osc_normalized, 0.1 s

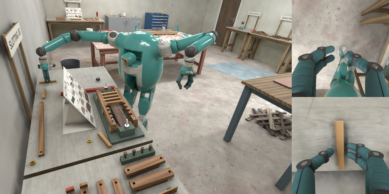R 433 -633 33, 1 3 -100, 60 80 3, 29, tips 0 -24 145, 12 23 147, -12 23 146. L 259 469 213, 0 0 -100, 76 -65 0, 25, tips 0 22 146, 12 -21 147, -12 -21 146. Base. Camera 1314 659 721, -79 -34 -51, -43 90 8

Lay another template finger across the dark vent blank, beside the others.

[-0.001, 0.000, -0.016, 0.000, 0.000, 0.000, 0.67, 0.000, 0.000, 0.000, 0.000, -0.006, 0.000, 0.000, 0.000, 0.000, 0.000, 0.000, 0.000, 0.000, 0.000, 0.000, 0.60, 0.000, 0.000, 0.000, 0.000, 0.000, 0.000, 0.000, 0.000, 0.000, 0.000, 0.000, 0.000]
